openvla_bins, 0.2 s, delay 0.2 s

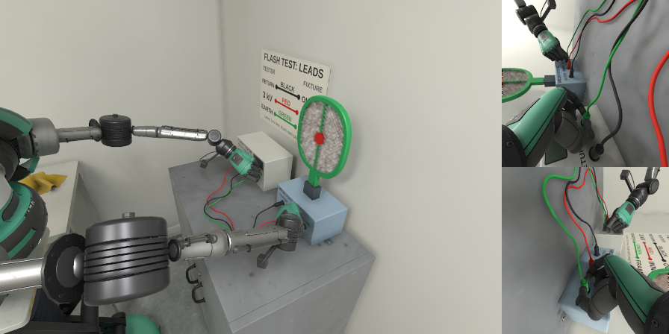R 149 184 749, 64 40 65, -46 -48 75, 3, tips 20 34 107, 19 58 107, 7 45 62, -11 43 56, -22 42 51. L 21 41 968, 62 45 65, -44 -48 75, 3, tips 19 -33 107, 19 -57 107, 7 -46 62, -10 -44 56, -22 -42 51. Base. Camera 1507, 0 -84 -54

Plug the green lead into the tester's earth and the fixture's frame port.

127 128 128 128 128 128 0 128 128 128 128 128 128 128 128 128 128 128 128 128 128 128 127 128 128 128 128 128 0 128 128 128 128 128 128 128 128 128 128 128 128 128 128 128 128 128 128
